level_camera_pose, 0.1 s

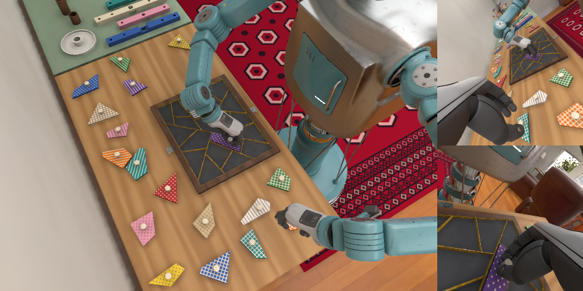R 28 955 548, 0 100 0, 92 0 -40, 8, tips 16 34 125, 21 57 125, 4 57 126. L 177 805 215, 0 100 0, 81 0 -59, 25, tips 15 -27 124, 21 -67 125, 4 -67 126. Base. Camera 986, -1 88 48, 100 1 0
R507739387500600500592500460008t500500500i500500500m500500500 L544701304500600500581500441025t500500500i500500500m500500500 B500500500

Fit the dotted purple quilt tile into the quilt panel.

R507739387500600500592500461014t500496500i500502500m500504500 Lt500501500i500499500
